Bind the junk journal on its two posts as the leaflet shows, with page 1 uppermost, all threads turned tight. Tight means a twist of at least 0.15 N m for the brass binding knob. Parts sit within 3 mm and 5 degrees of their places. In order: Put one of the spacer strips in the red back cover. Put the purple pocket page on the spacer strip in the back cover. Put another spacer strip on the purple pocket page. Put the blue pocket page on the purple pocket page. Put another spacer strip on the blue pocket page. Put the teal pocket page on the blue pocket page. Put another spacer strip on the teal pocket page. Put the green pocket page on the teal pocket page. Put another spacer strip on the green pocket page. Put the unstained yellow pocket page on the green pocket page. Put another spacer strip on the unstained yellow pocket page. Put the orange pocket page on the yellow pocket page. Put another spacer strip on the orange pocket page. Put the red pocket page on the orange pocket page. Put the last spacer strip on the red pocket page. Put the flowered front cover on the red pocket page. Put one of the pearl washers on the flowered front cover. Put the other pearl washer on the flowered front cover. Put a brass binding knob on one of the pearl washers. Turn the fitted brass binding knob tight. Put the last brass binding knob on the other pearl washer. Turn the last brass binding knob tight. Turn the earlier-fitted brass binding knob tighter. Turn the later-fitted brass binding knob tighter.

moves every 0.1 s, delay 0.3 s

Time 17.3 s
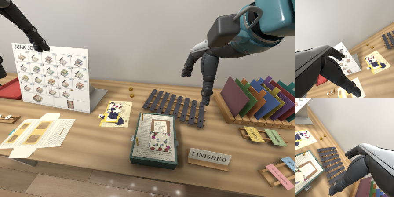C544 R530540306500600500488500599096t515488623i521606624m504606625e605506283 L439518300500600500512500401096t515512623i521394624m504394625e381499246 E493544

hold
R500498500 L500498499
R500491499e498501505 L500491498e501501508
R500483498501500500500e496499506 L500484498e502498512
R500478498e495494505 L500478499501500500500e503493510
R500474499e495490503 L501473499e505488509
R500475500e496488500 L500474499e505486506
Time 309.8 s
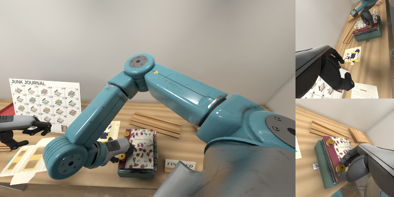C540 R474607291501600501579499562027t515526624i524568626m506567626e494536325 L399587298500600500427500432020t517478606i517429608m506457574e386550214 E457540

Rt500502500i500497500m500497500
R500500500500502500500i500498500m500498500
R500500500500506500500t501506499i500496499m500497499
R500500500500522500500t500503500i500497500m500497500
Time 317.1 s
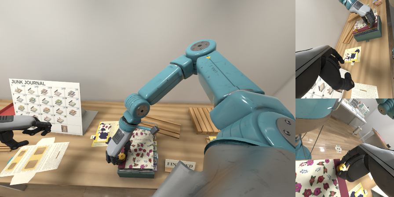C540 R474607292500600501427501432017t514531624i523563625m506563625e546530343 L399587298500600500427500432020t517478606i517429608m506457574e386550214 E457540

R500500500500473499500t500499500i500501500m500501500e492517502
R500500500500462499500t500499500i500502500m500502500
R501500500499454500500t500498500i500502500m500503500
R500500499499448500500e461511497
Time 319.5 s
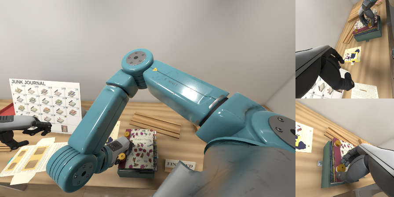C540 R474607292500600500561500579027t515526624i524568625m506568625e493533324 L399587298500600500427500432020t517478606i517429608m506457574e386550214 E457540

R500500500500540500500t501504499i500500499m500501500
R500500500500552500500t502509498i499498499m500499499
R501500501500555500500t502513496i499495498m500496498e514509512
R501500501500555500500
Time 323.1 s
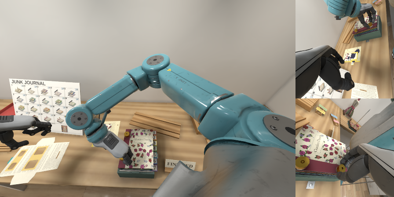C540 R474608291501600500591499458025t514526624i524567625m506565624e508539335 L399587298500600500427500432020t517478606i517429608m506457574e386550214 E457540

R499500500500446500500e484490486
R500500500500453500500
R500500500500463500500t500499501m500501501
R500500500500479500500
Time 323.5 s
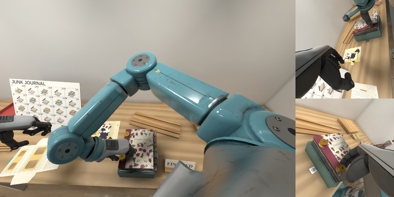C540 R474608292501600500592500539024t514527624i524567625m506565624e496536327 L399587298500600500427500432020t517478606i517429608m506457574e386550214 E457540

R500500500500492500500t501499500
Rm500501500
hold
Rt500502500i500498500m500499500
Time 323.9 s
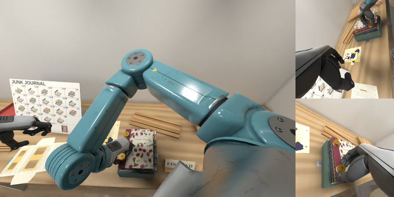C540 R474608292501600500566499576026t514526625i524567625m506566625e493533324 L399587298500600500427500432020t517478606i517429608m506457574e386550214 E457540

R500500501500503500500t500504500i500495500m500496500
R501500501500506500500t500504500i500496500m500496500
R501500500500522500500i500499500m500499500
R500500500500542500500t501507498i499498499m500499499e506506506
R500500501500552500500t502512497i499496498m500497498
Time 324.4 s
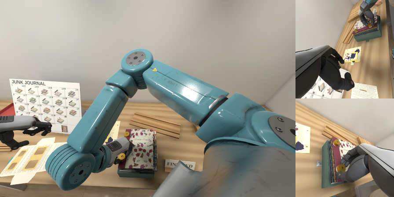C540 R474608292501600500566499575023t515527624i524565625m506566625e493533324 L399587298500600500427500432020t517478606i517429608m506457574e386550214 E457540

R500500501501555500500i499495498
R501500501501555500500t502512497i499494498m500496499e519507515
R501500500500555500500
R501500500500556501500e532504520
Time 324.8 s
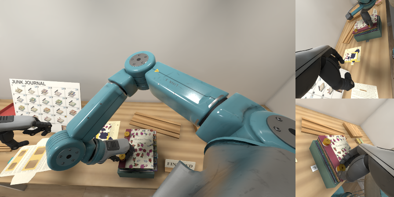C540 R474608292500600500595500532019t514530624i523563625m506563624e496535327 L399587298500600500427500431020t517478606i517429608m506457574e386550214 E457540

R501500500500556501500t503512497
R501500500500555500500e540501519
R501500500500555500500
R501500500500556500500e547497515
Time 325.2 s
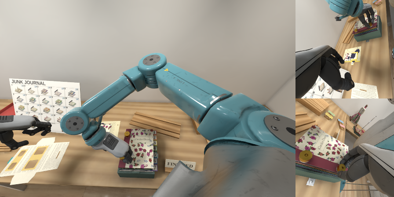C540 R474608292500600501588500453018t513530624i523563625m506562624e507538334 L400587298500600500427500431020t517478606i517429608m506457574e386550214 E457540

R501500500500556501500
R501500500500555501500e547491508
R501500500500555501500
R501500500500548501500
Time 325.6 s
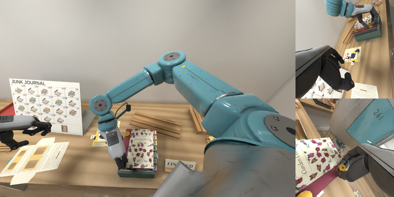C540 R474608292501600501526501403018t513530624i523563625m506562624e525538341 L400587298500600500427500431020t517478606i517429608m506457574e386550214 E457540

R501500500500539501500e521482499
R501500499499531501500
R501500499499517501500
hold
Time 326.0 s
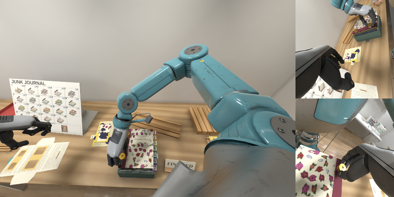C540 R474608292501600501450502413017t514531624i523563625m506563624e542533344 L399587298500600500427500432020t517478606i517429608m506457574e386550214 E457540

hold
R501500499500494500500t503510498
R501500499500486499500t501504499i500497499m500498499
R500500499501473499500t499500500i500501500m500501500e490516502
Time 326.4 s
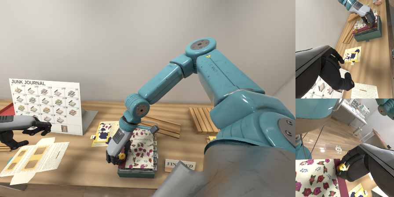C540 R474608292500600500428500431017t514531624i523563625m506563624e545529343 L400587298500600500427500432020t517478606i517429608m506457574e386550214 E457540

R501500499500462500500t500499500i500501500
R501500499499453500500t500499500i500502500m500502500
R500500499499448500500t500498500i500502500m500502500e459512496
R499500500500445500500
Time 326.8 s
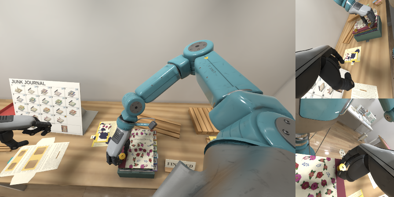C540 R474608292501600501444501417019t514530624i524564625m506563624e543532343 L399587298500600500427500432020t517478606i517429608m506457574e386550214 E457540

R499500500500444500500i500499500
R500500500500444500500i500499500e450502485
R499500500501445500500
R499500500501445500500t499501499e456495480
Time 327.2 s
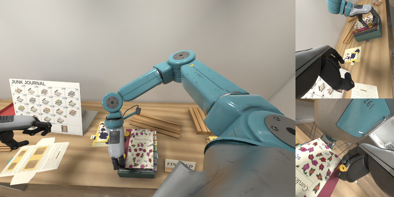C540 R474608292500600500514500401024t514527624i524566625m506566625e528539342 L399587298500600500427500432020t517478606i517429608m506457574e386550214 E457540

R500501500501445500500t499502499e459490478
R500501501501444500500
R500500501501444500500e471491480
R500500500500445500500
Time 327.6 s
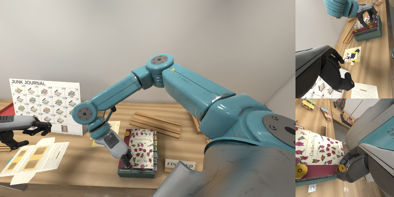C540 R474608291501600499582499443024t514526624i524565625m506566625e509539335 L399587298500600500427500432020t517478606i517429608m506457574e386550214 E457540

R500500500500445500500e483490486
R500500500500447500500t500502500
R500499501500451500500t500501500
R500500500500466500500
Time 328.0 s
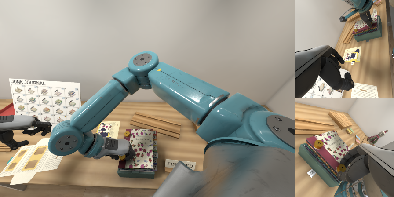C540 R474608292501600500598499522024t514527624i524565625m506566625e497535327 L400587298500600500427500432020t517478606i517429608m506457574e386550214 E457540

hold
hold
R500500501500502500500t502500501i500501501m500500501
R500500501500508500500t502499501m500501501e500498499
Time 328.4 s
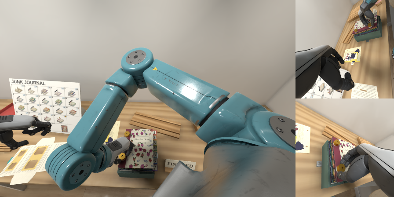C540 R474607292501600500562499578023t514528624i524565625m506566625e493532324 L400586298500600500427500432020t517478606i517429608m506457574e386550214 E457540

R500500500500526501500t502504500i500499500m500499500
R500500500500545501500t501509498i500496499m500497499
R500501501500554500500t501513496i499495498m500495498e510510510
R500500501500555500500
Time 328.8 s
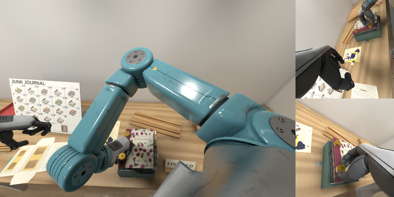C540 R474608292501600500564499577024t514527625i524566626m506566625e493532324 L399587298500600500427500431020t517478606i517429608m506457574e386550214 E457540

R500500501500555500500t503512497i499495499m500495499
R501500501500556500500e526506518
R501500501500556500500i500494499
R501500500500556500500t504512497e536502520
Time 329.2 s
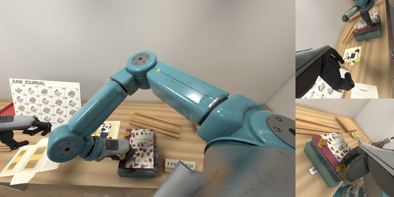C540 R474608292500600500599500515018t513531624i523564625m506563624e497535328 L400587298500600500427500431020t517478606i517429608m506457574e386550214 E457540

R501500501500555500500
R502500501500555500500e546500519
R502500500500556500500
R502500500500556500500e550494513
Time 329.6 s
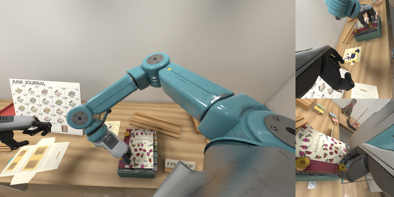C540 R473608292500600501578500438017t513530624i524563625m506562625e510538336 L399587298500600500427500432020t517478606i517429608m506457574e386550214 E457540

R502500500500555501500
R502500500500554501500e545487505
R502500500500548501500
R501500500500541500500
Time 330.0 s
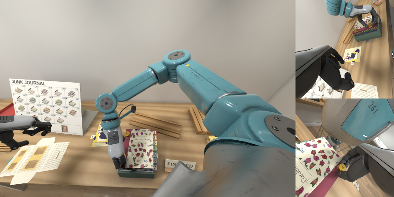C540 R474608292501600501508501400017t513531624i524563625m506563625e529537342 L399587298500600500427500432020t517478606i517429608m506457574e386550214 E457540

R501500499499530500500e511483498
R501500498499515501500
hold
hold
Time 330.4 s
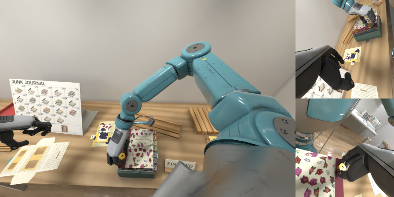C540 R474608292501600501441502419017t514531624i524564625m506563625e543531343 L399587298500600500427500432020t517478606i517429608m506457574e386550214 E457540

hold
R501500499500493500500t502506499i499497499m500497499
R501500499501484500500t500501500i500499500m500499500
R501501499501469499500t500499500i500501500m500501500e488521502
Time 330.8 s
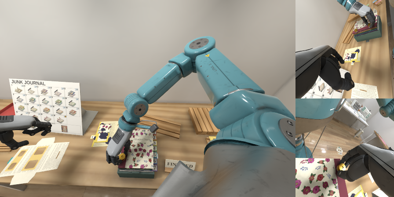C540 R474608292500600500431500428017t514531624i524564625m506563625e544528343 L399587298500600500427500432020t517478606i517429608m506457574e386550214 E457540

R501501500500456499500t500499500i500502500m500502500
R501500500499449500500t500498500i500502500m500502500
R500500499499446500500t500498500i500502500m500502500e458511495
R500500499500444500500
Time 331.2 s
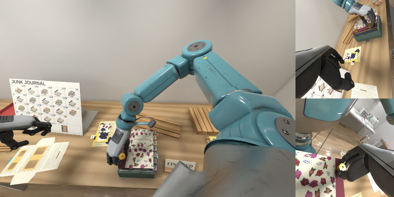C540 R474608292501600501450502414019t514530624i524565625m506564625e542532344 L399587298500600500427500431020t517478606i517429608m506457574e386550214 E457540

R499500500500444500500e451502487
R500500500500445500500
R500500500501445500500e456498482
R500500500501444500500e458492479
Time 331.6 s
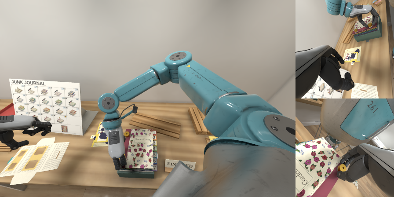C540 R474608292500600500526500403024t514528624i524567625m506566625e525539342 L399587298500600500427500432020t517478606i517429608m506457574e386550214 E457540

R499500501501444500500e462488478
R500500501501445500500t499501499
R500500501501445500500e476492482
R500500501500445500500
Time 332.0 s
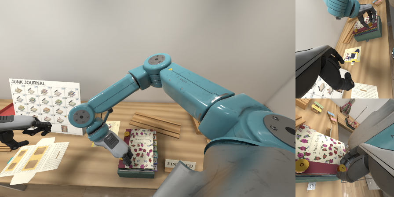C540 R474608291500600499588499453025t515527624i524567625m506567625e507538334 L399587298500600500427500432020t517478606i517429608m506457574e386550214 E457540

R500500500500446500500e486490488
R500500499500454500500
R500500500500465500500
R500500500500481500500
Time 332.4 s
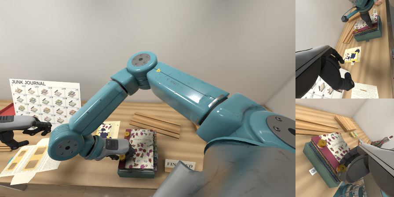C540 R474608292500600500595500533025t514527624i524567625m506567625e496535327 L399587298500600500427500432020t517478606i517429608m506457574e386550214 E457540

R500500500500493500500
hold
hold
R501500500500503500500t501500501i500498500m500498500
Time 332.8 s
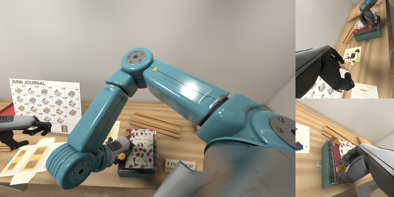C540 R474608292501600500565500576025t514527624i524567625m506567625e493532324 L399587298500600500427500432020t517478606i517429608m506457574e386550214 E457540

R501500500500509500500t501503501i500495500m500496500
R500500501500526500500e503503503
R500500501500545500500t501501500i499500500m500500499
R500500501501554500500t501505498i499499499m500499499
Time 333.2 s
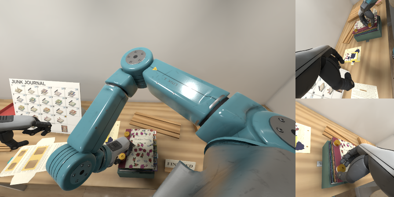C540 R474608292501600500565499576025t514527624i524567625m506566625e493532324 L399587298500600500427500432020t517478606i517429608m506457574e386550214 E457540

R500501500500555500500t502510497i499497499m500497499e517508514
R500500500500555501500t502513497i499495499m500496499
R501500500500555500500e526505518
R501500501500555500500t502512497i499494498m500494498
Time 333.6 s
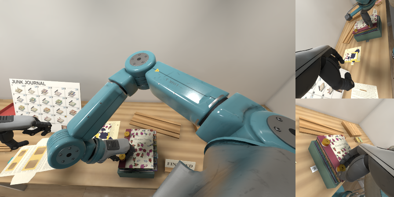C540 R474608292501600500596499529021t514527624i524564625m506564624e496535327 L399587298500600500427500431020t517478606i517429608m506457574e386550214 E457540

R501500500500555500500e537502520
R501500500500555500500
R501500500500555501500e546499518
R501500500500555501500
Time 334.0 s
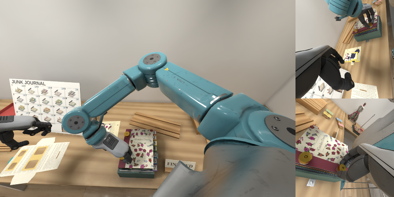C540 R474608292501600501587500450018t514530624i523562625m506563625e507538334 L399587298500600500427500431020t517478606i517429608m506457574e386550214 E457540

R501500501500555501500e548494511
R501500501500555500500
R501501500500554501500e540485503
R501501500500546501500
